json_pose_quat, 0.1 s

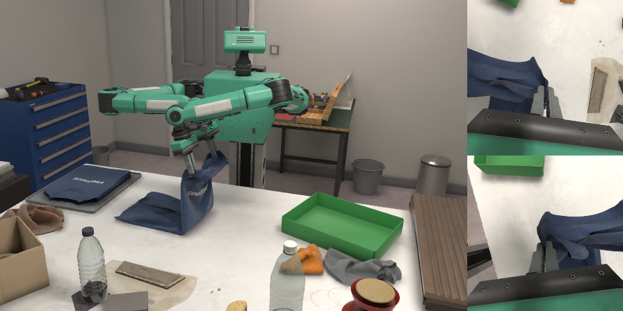R 408 -40 1075, 6 35 -93, 98 -20 -1, 4. L 598 -75 1076, 6 29 -96, 98 -20 0, 6. Base. Camera 2000 385 1687, -91 -20 -35, -22 98 2
{"right": {"position": [0.408, -0.040, 1.075], "rotation": [0.117, -0.761, -0.623, -0.138], "gripper": 0.004}, "left": {"position": [0.598, -0.075, 1.076], "rotation": [0.093, -0.765, -0.626, -0.116], "gripper": 0.006}, "base": [0.000, 0.000, 0.000]}

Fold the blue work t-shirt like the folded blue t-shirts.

{"right": {"position": [0.406, -0.053, 1.088], "rotation": [0.123, -0.760, -0.623, -0.141], "gripper": 0.001}, "left": {"position": [0.596, -0.088, 1.090], "rotation": [0.096, -0.765, -0.626, -0.120], "gripper": 0.007}}
